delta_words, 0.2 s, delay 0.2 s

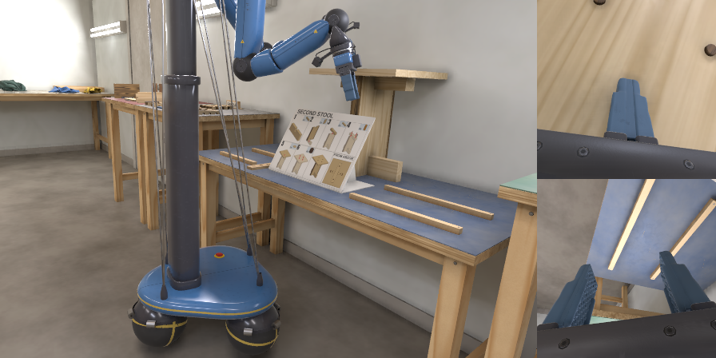R 258 44 1196, 28 95 -13, 35 3 94, 67. L 374 -75 1714, 53 75 -40, -60 0 -80, 0. Base. Camera 1089, 1 26 97, 100 -4 0

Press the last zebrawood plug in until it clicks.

R right 0 L down 11 open 1 B500500500
